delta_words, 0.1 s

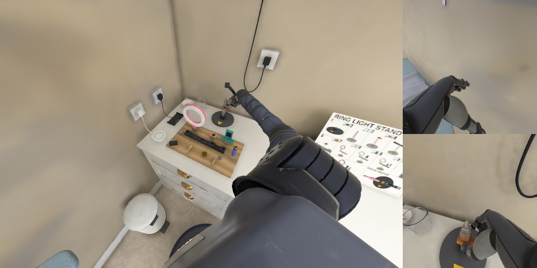R 171 580 749, -46 87 19, 51 7 86, 17, tips 15 24 124, 15 68 125, 7 45 63, -10 43 56, -22 42 51. L -625 277 -131, -35 61 70, 89 0 45, 96, tips 15 12 123, 21 -106 124, 4 -106 125, -13 -107 122, -28 -104 102. Base. Head -42 49. Camera 706, 0 76 65, 100 0 0

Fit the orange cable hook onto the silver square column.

R down 28 near 1 tipaway 0 close 15t501510498i501491498m500500500r500500500l500500500 L right 0t500500500 B500500500
